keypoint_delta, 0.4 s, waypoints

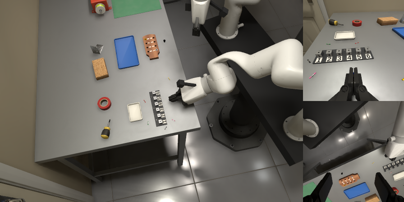R 132 801 757, 2 100 -3, -27 -2 -96, 89. L 22 1017 528, -86 50 -8, -9 0 100, 2. Camera 1042, -7 89 45, 100 8 0

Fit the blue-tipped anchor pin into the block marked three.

R500500500 L489465488518524518506514529
